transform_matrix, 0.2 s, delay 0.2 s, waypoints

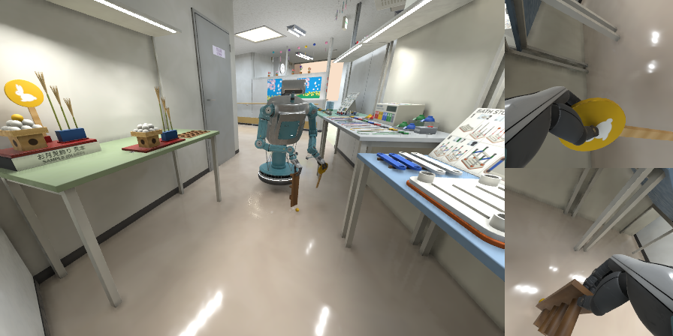R 498 -70 388, -10 -1 -99, 97 20 -10, 6, tips 14 32 124, 21 53 125, 5 55 125. L 372 311 347, -9 46 -88, -99 -16 2, 3, tips 13 -37 124, 23 -54 127, 3 -56 126. Base. Camera 1787 -908 1036, -88 29 -37, 32 95 -1
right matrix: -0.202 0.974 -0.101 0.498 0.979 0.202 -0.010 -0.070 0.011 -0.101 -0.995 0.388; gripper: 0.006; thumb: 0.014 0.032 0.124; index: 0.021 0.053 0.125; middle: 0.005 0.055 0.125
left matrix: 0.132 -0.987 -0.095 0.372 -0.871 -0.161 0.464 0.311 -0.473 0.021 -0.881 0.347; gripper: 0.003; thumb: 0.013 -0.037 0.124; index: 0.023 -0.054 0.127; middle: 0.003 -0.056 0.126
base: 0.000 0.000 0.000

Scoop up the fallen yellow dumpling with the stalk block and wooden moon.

right matrix: -0.301 0.948 -0.100 0.508 0.954 0.301 -0.020 -0.057 0.011 -0.101 -0.995 0.388; gripper: 0.000; thumb: 0.021 0.063 0.111; index: 0.019 0.031 0.113; middle: 0.004 0.047 0.121
left matrix: 0.132 -0.987 -0.095 0.372 -0.871 -0.161 0.464 0.312 -0.473 0.021 -0.881 0.347; gripper: 0.000; thumb: 0.019 -0.060 0.115; index: 0.019 -0.036 0.119; middle: 0.004 -0.046 0.122
